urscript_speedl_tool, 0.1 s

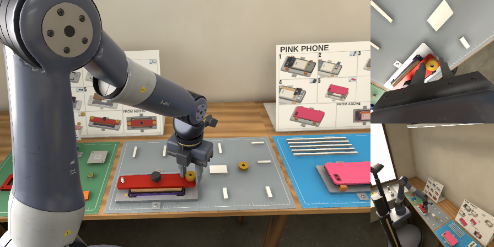R -8 544 491, 0 100 -1, 89 0 -46, 36. Base. Camera 596, -3 60 80, 100 4 0

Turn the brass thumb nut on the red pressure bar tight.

speedl(in_tool([0.002, -0.007, 0.000, 0.00, 0.00, -2.05]), a=5)
rq_move(171)
set_base([0.000, 0.000, 0.00])
